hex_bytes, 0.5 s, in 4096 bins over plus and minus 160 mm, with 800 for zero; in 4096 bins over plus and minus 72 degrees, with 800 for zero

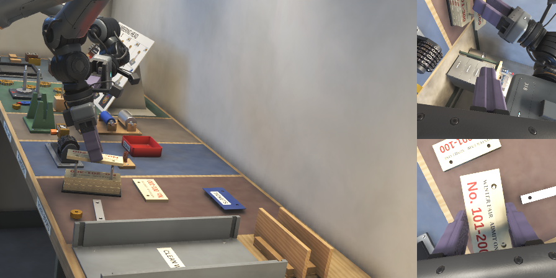R -193 482 1417, 37 93 1, 15 -5 -99, 55. L -259 390 1615, -18 34 -92, -7 -94 -33, 0. Base. Camera 577, 4 28 96, 99 -15 0

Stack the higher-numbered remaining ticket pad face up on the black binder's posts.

7A67F18F2800800800857800800800800800800FFF800800800
